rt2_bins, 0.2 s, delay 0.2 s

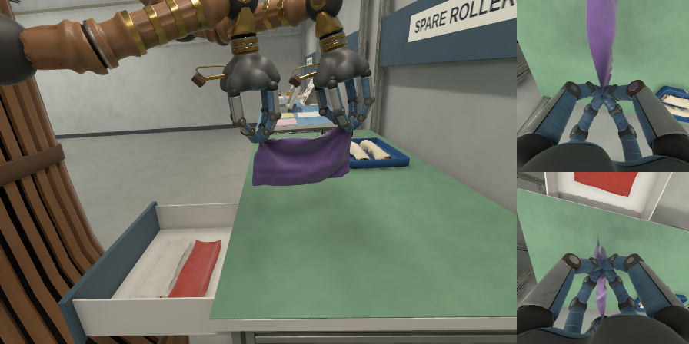R 607 11 1050, 6 5 -100, 52 85 8, 2, tips 0 -11 175, 10 -1 174, 2 11 175, -12 -2 176. L 837 66 1052, 24 -4 -97, -83 52 -23, 2, tips 0 14 175, 13 -1 175, 0 -8 173, -10 1 174. Base. Camera 660 -610 1186, -9 93 -34, 100 7 -7

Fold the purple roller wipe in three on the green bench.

0 128 128 128 128 128 128 255 128 128 128 128 128 128 128 128 128 128 128 128 128 128 128 128 128 127 255 128 128 128 128 128 128 128 128 128 128 128 128 128 128 128
